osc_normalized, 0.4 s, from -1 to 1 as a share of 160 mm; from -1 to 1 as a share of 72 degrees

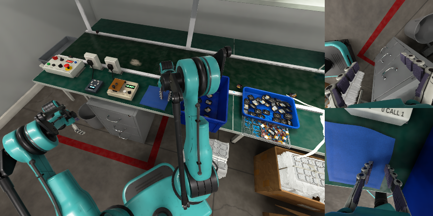R 534 -331 773, 0 0 -100, -73 -69 0, 36. L 679 257 645, -1 -12 -99, 99 11 -2, 116. Camera 36 -34 1524, 48 -26 -84, -48 -88 0

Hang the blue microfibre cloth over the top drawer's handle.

[0.002, -0.002, 0.002, 0.000, -0.002, 0.000, 0.63, 0.120, 0.107, -0.217, -0.014, -0.012, -0.170, -1.00]
